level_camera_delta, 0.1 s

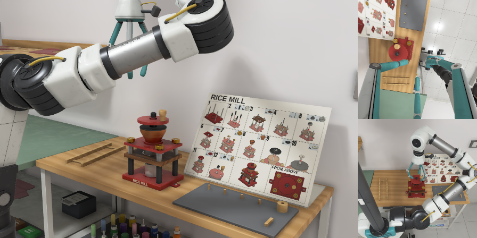R -134 117 1081, 1 100 0, -83 1 -56, 59, tips 0 -36 199, 31 18 199, -31 18 199. Base. Camera 471, 1 22 97, 100 -2 0

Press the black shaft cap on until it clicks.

R495498497500500501501t500500500i500500500m500500500
